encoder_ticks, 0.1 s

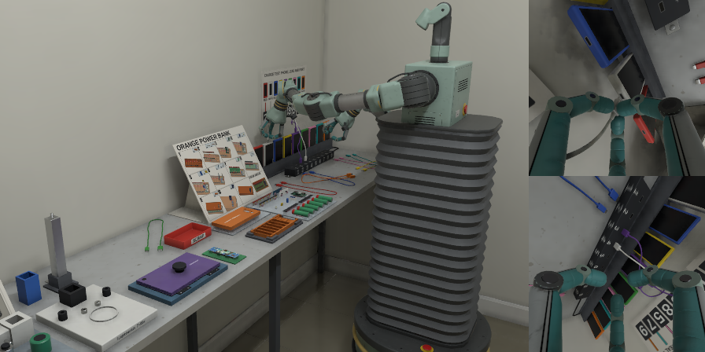R joints 39 31 -44 128 65 -128 100, 530 -173 175, 67 0 -74, 74 -1 67, 30, tips 0 -23 133, 20 12 132, -20 12 132. L joints 75 2 -62 48 75 -96 70, 726 37 181, 40 -2 -91, -91 -2 -40, 7, tips 0 8 131, 12 -6 133, -12 -5 133. Torso joints 387. Base. Camera -462 1926 679, 52 -81 -29, -84 -54 0
2489,2405,1549,3508,2793,591,3181,30,0,-23,133,20,12,132,-20,12,132,2902,2071,1338,2600,2901,961,2845,7,0,8,131,12,-6,133,-12,-5,133,387,0,0,2048

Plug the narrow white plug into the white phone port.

2489,2405,1549,3508,2793,591,3181,30,0,-22,133,20,11,132,-19,11,132,2898,2070,1337,2596,2896,970,2841,7,0,-7,118,-12,7,110,13,7,110,387,0,0,2048
